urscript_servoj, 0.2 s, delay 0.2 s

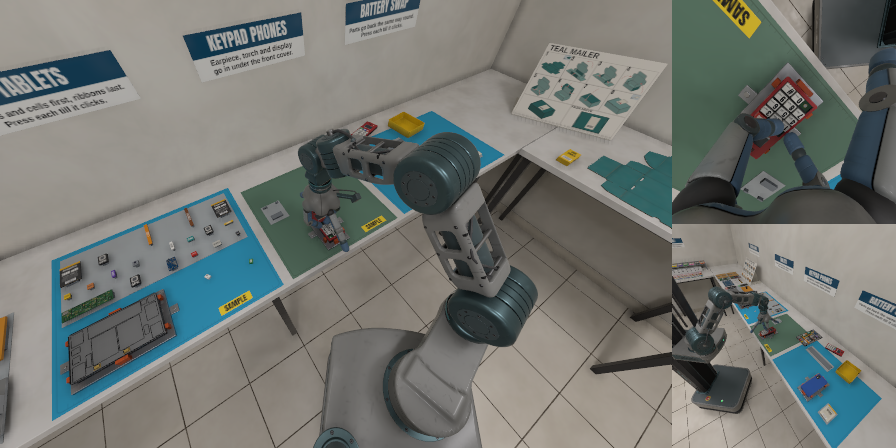R joints 34 -85 36 84 0 60 -78, 478 262 60, 0 0 -100, -64 77 0, 7, tips 0 -14 158, 124 0 138, 0 13 158, -124 0 139. Torso joints 581. Base. Camera 13 171 694, 59 6 -81, 11 -99 0
servoj([0.5888, -1.4907, 0.6313, 1.4611, -0.0001, 1.0465, -1.3629])
rq_move(243)
set_thumb([0.000, -0.014, 0.158])
set_index([0.124, 0.000, 0.138])
set_middle([0.000, 0.013, 0.158])
set_ring([-0.124, 0.000, 0.139])
set_torso([0.581])
set_base([0.000, 0.000, 0.0000])

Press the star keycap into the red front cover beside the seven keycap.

servoj([0.4696, -1.4872, 0.6284, 1.4100, 0.0021, 1.0996, -1.0657])
rq_move(234)
set_thumb([0.000, -0.016, 0.158])
set_index([0.124, 0.000, 0.139])
set_middle([0.000, 0.017, 0.158])
set_ring([-0.124, 0.000, 0.138])
set_base([0.000, 0.000, 0.0001])
